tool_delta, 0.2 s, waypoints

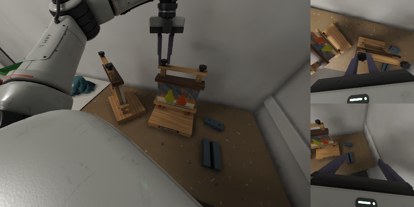R 296 106 -14, 42 77 49, 76 0 -66, 128. L 42 210 499, 0 100 0, 100 0 3, 30. Base. Head 41 45. Camera 1348, 0 71 71, 100 0 0

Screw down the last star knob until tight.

R500500500 L500501500500500559495
